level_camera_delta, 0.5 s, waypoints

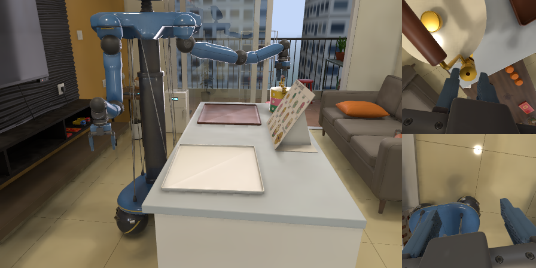R -504 574 1414, 1 100 -5, -98 0 -18, 94. L 546 341 2051, 0 100 0, -64 0 77, 30. Base. Camera 1361, 0 34 94, 100 1 0

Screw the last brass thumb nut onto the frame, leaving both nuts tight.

R500500500 L500497501500391500504 B500500500
